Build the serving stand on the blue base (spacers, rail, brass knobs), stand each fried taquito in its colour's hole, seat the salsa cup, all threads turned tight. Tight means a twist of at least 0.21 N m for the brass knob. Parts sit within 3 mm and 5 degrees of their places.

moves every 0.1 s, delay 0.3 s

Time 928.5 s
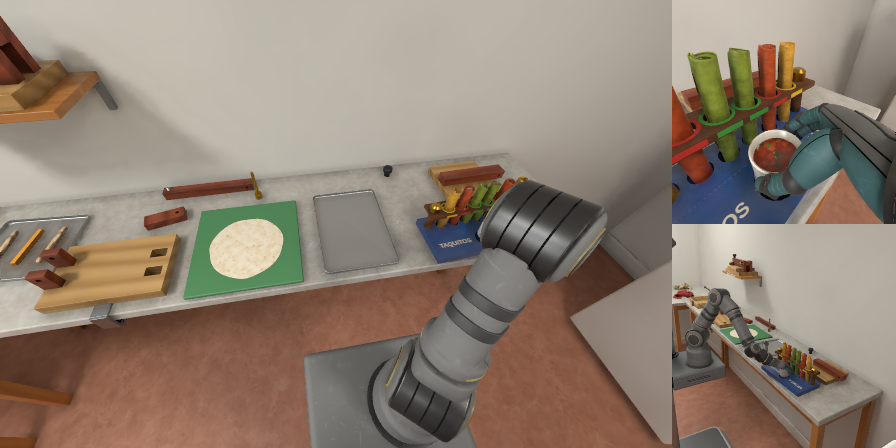C550 R607641360464574556583499556050t513507604i518569605m503569605e553554289 E490550

R500507500
hold
Rt500511500i499493500m500495500
Rt500504500i500498500m500498500
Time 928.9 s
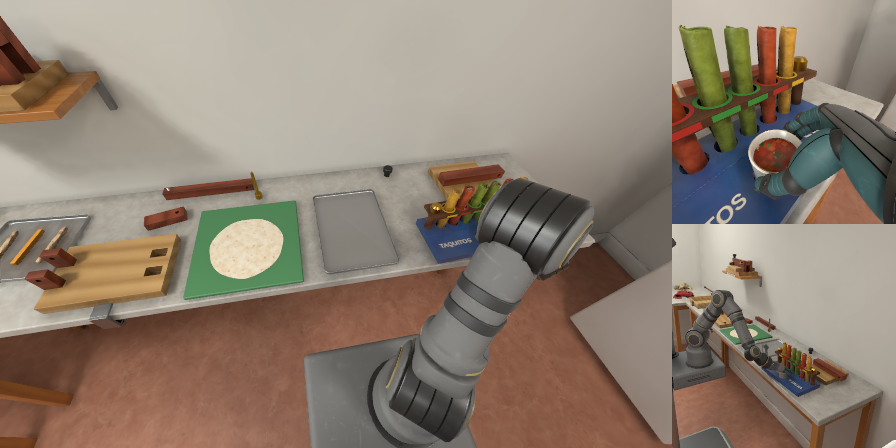C550 R607645360464575556583498556050t513507604i518569605m503569605e554557293 E490550

Rt499499500i500501500m500501500
Rt499499500i500501500m500501500
Rt499498500i500502500m500502500
Rt500498500i500502500m500503500
R500500501t500495500i500506500m500507500
Rt500495500i500507500m500507500
hold
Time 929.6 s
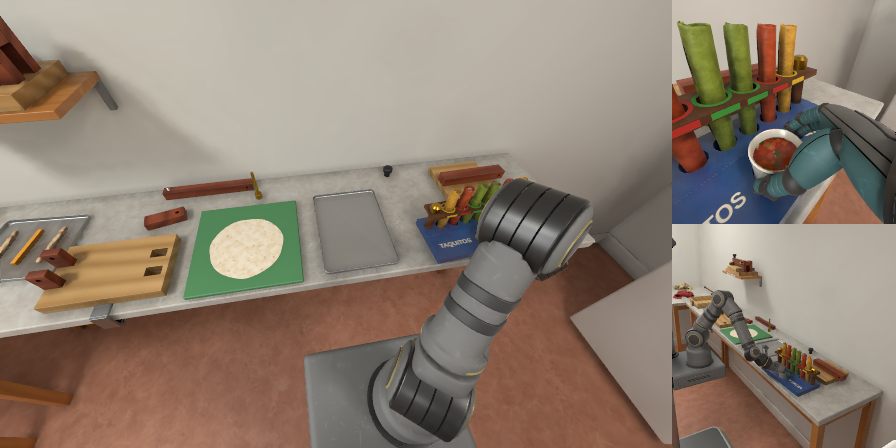C550 R607646360464575556583498556055t513505605i518572605m503571605e554557293 E490550

hold
Rm500501500
hold
hold
R501497498
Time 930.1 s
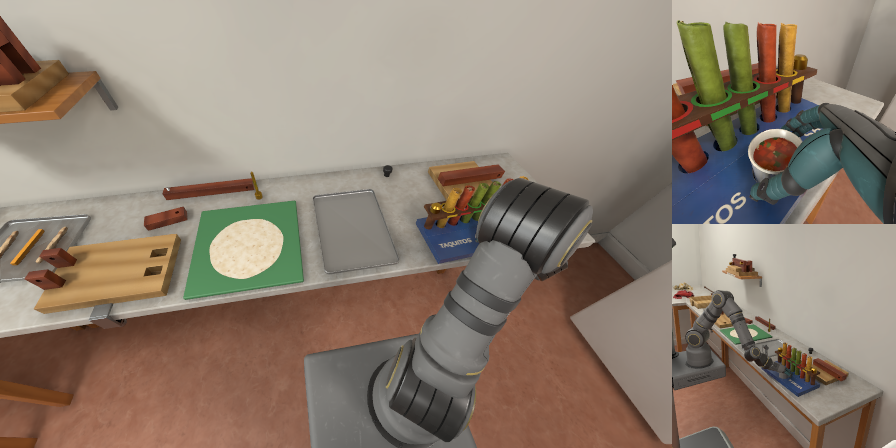C550 R607646360464575556583498556067t513499605i518579605m503579605e554557293 E490550

R503494496
R506488491
R509482487
R511477483
R512474481t500497500i500503500m500503500
R509469482t500492499i500506500m500509500
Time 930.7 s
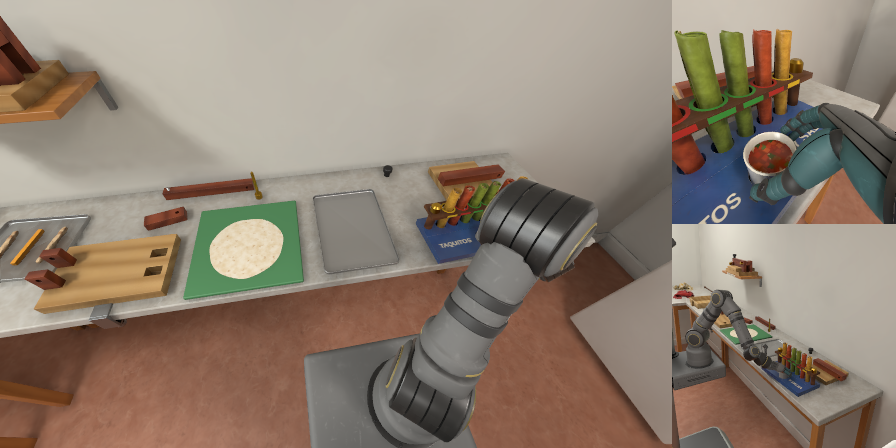C550 R608643358464575556583498556067t513499605i518579605m503579605e554556292 E490550

R507465483t500491499i500506500m500510500
R504463484i500506499
R503465486i500504499
R502476491
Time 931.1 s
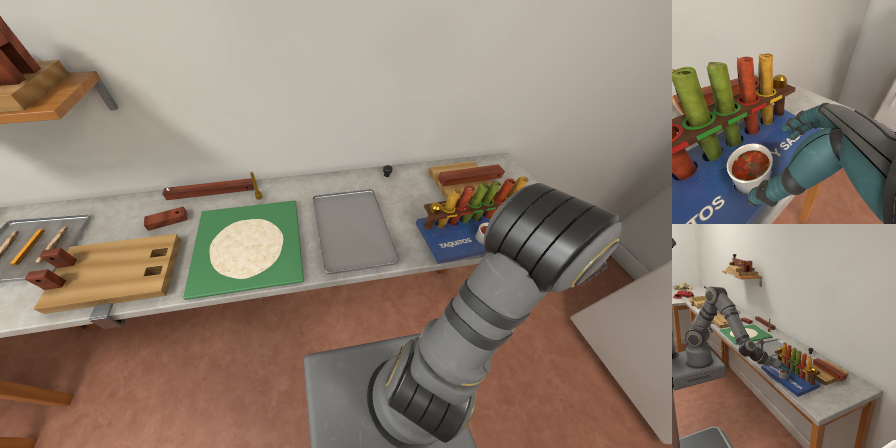C550 R612633351464575556583498556078t513494604i518584605m503584606e552553286 E490550

hold
hold
R500500501
hold
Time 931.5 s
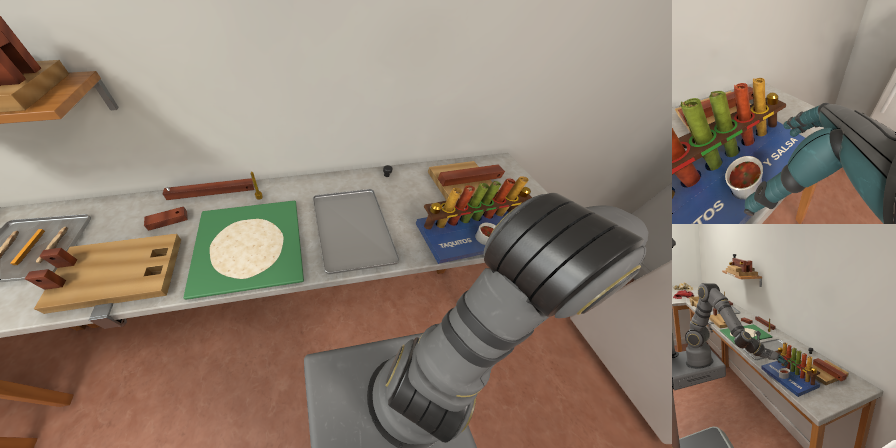C550 R613622347464575556583498556081t513490603i518589604m503589605e548549278 E490550

hold
hold
hold
hold
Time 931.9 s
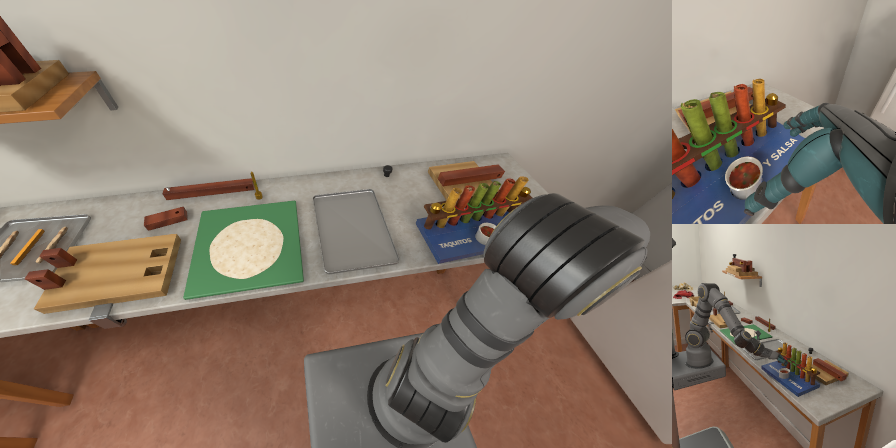C550 R613622347464575556583498556081t513490603i518589604m503589605e548549278 E490550

hold
hold
hold
hold
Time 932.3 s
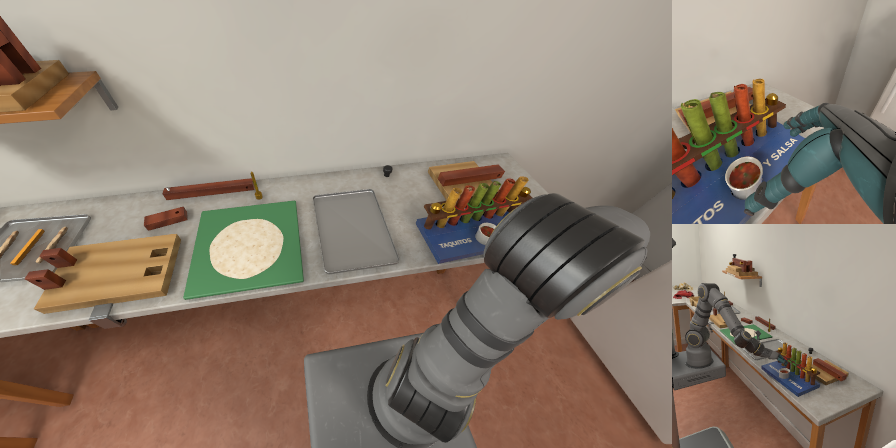C550 R613622347464575556583498556081t513490603i518589604m503589605e548549278 E490550

done
